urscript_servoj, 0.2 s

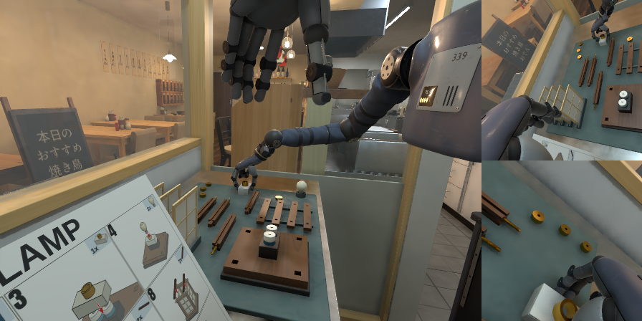R joints 3 53 -15 98 33 -53 33, 508 -425 35, 0 0 -100, 98 -19 0, 37, tips 15 19 124, 24 71 125, 7 71 125, -10 40 66, -21 39 60. L joints 62 59 -31 116 98 -90 -8, 451 230 387, 0 0 -100, -50 87 0, 96, tips 15 12 123, 21 -106 124, 4 -106 125, -13 -107 122, -28 -104 102. Torso joints 764. Base. Camera 482 520 380, 4 -97 -24, -100 -5 2
servoj([0.0561, 0.9286, -0.2626, 1.7068, 0.5723, -0.9332, 0.5799]) # right
rq_move(156) # right
set_thumb([0.015, 0.019, 0.124]) # right
set_index([0.024, 0.071, 0.125]) # right
set_middle([0.007, 0.071, 0.125]) # right
set_ring([-0.010, 0.040, 0.066]) # right
set_little([-0.021, 0.039, 0.060]) # right
servoj([1.0805, 1.0340, -0.5413, 2.0176, 1.7049, -1.5748, -0.1477]) # left
rq_move(0) # left
set_thumb([0.015, 0.012, 0.123]) # left
set_index([0.021, -0.106, 0.124]) # left
set_middle([0.004, -0.106, 0.125]) # left
set_ring([-0.013, -0.107, 0.122]) # left
set_little([-0.028, -0.104, 0.102]) # left
set_torso([0.764])
set_base([0.000, 0.000, 0.0000])

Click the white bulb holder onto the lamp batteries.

rq_move(203) # right
set_thumb([0.018, 0.047, 0.118]) # right
set_index([0.023, 0.059, 0.122]) # right
set_middle([0.006, 0.058, 0.121]) # right
set_ring([-0.010, 0.040, 0.063]) # right
set_little([-0.021, 0.039, 0.057]) # right
set_base([0.000, 0.000, -0.0003])
